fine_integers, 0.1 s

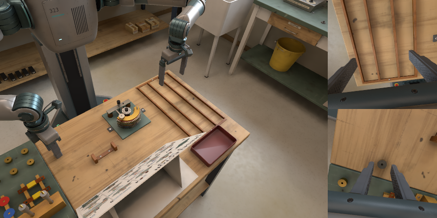R 512 -323 42, 0 0 -100, 98 18 0, 42. L 520 281 112, 0 0 -100, 0 -100 0, 128. Base. Camera 1067 -339 821, -44 48 -76, 66 75 9
51160,-32262,4162,-20076,-24131,-50,4160,52038,28086,11195,-31402,-22,-46,12800,0,0,0

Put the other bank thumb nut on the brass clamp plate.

51009,-32072,1968,-20075,-24136,-60,4160,52035,28093,11193,-31416,-23,-45,12800,4,-1,1
